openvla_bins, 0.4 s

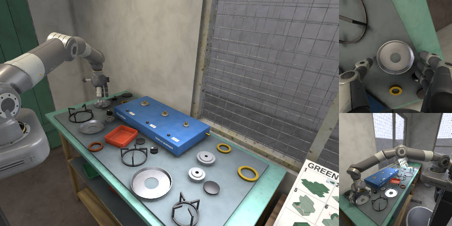R -466 -98 1364, -5 87 49, -20 -48 85, 122, tips 0 -74 177, 30 71 178, 0 71 178, -30 71 178. Base. Camera 1515, 5 -88 -48

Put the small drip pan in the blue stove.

128 132 131 128 128 128 210 128 128 128 128 128 128 128 128 128 128 128 128 128 128 128
